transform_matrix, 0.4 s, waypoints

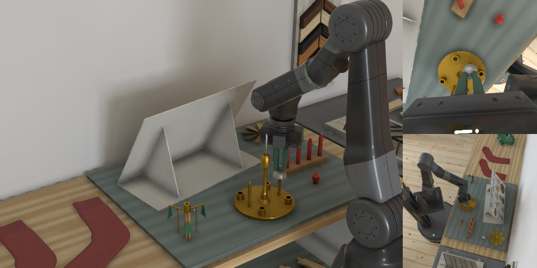R 377 -214 937, 0 0 -100, -99 -14 0, 11. Camera -128 1289 1806, 40 -80 -44, -90 -44 -1
matrix: 0.144 -0.990 0.001 0.377 -0.990 -0.144 -0.003 -0.214 0.004 -0.001 -1.000 0.937; gripper: 0.011

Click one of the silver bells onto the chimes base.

matrix: 0.142 -0.990 0.001 0.377 -0.990 -0.142 -0.003 -0.214 0.003 -0.001 -1.000 0.936; gripper: 0.030
